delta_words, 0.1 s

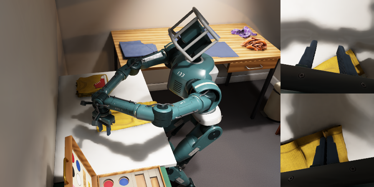R -213 1064 1128, -12 90 43, -22 -44 87, 2. L -149 999 925, 2 100 -1, -83 2 55, 42. Base. Camera 1100, 2 63 78, 100 -4 0

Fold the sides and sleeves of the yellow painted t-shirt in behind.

R down 5 near 2 tipaway 1 close 2 L right 3 up 1 near 7 ccw 6 B500500500
